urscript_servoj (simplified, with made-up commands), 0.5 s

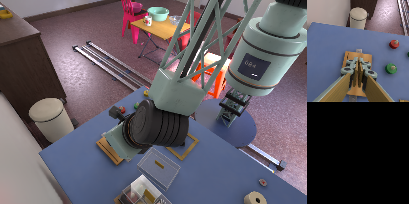R joints 1 63 87 125 -44 -45, 903 -205 43, 1 -57 -82, -100 -1 0, 0. Torso joints 156. Camera 1066 104 588, -54 -44 -72, -68 73 6
servoj([0.0124, 1.0921, 1.5260, 2.1779, -0.7738, -0.7932])
rq_move(255)
set_torso([0.156])

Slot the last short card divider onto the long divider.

servoj([0.0003, 1.0250, 1.6242, 2.1263, -0.7412, -0.7660])
